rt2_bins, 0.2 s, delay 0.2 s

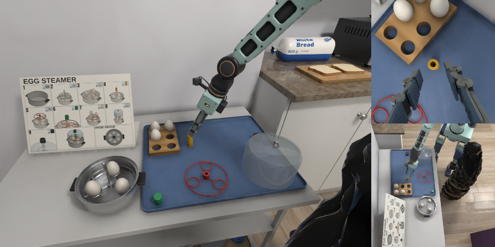R 601 -286 103, 37 -8 -92, -20 -98 0, 42. Base. Camera 485 306 544, 21 -79 -57, -97 -25 0

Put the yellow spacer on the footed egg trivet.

0 133 127 115 128 128 128 177 128 128 128
